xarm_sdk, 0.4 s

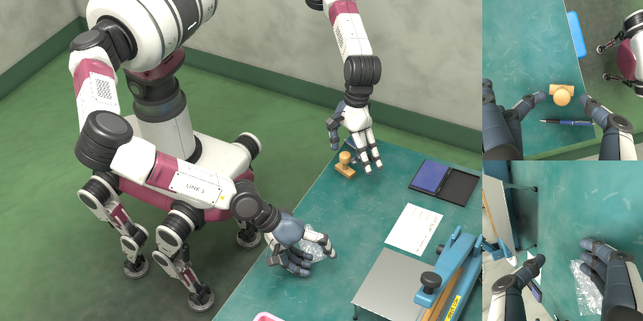R 741 -313 44, 60 22 -77, -72 -26 -64, 55, tips 0 -37 145, 23 35 147, 0 36 146, -23 35 147. L 655 -3 75, -9 -24 -97, -94 33 0, 51, tips 0 35 144, 23 -102 129, 0 -34 146, -23 -98 134. Camera 1226 -1113 1268, -46 56 -69, 83 54 -12
right.set_servo_cartesian([740.9, -313.2, 43.9, -140.1, 0.2, -69.8])
right.set_gripper_position(372)
right.move_thumb(0.0, -37.3, 145.0)
right.move_index(23.0, 35.3, 146.9)
right.move_middle(0.0, 35.6, 146.5)
right.move_ring(-23.0, 35.4, 146.7)
left.set_servo_cartesian([654.7, -3.1, 75.2, 180.0, -14.8, -109.5])
left.set_gripper_position(341)
left.move_thumb(0.0, 34.7, 144.3)
left.move_index(23.0, -102.4, 129.2)
left.move_middle(0.0, -33.6, 146.4)
left.move_ring(-23.0, -97.6, 133.5)

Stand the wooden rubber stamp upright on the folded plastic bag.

right.set_servo_cartesian([740.9, -313.4, 44.1, -140.0, 0.2, -69.8])
right.set_gripper_position(370)
right.move_thumb(0.0, -36.9, 144.9)
right.move_index(23.0, 35.2, 147.0)
right.move_middle(0.0, 36.0, 146.6)
right.move_ring(-23.0, 35.8, 146.8)
left.set_servo_cartesian([655.1, -1.1, 74.2, 180.0, -31.9, -110.0])
left.set_gripper_position(345)
left.move_thumb(0.0, 35.0, 144.3)
left.move_index(23.0, -102.4, 129.1)
left.move_middle(0.0, -33.2, 146.4)
left.move_ring(-23.0, -101.7, 129.4)
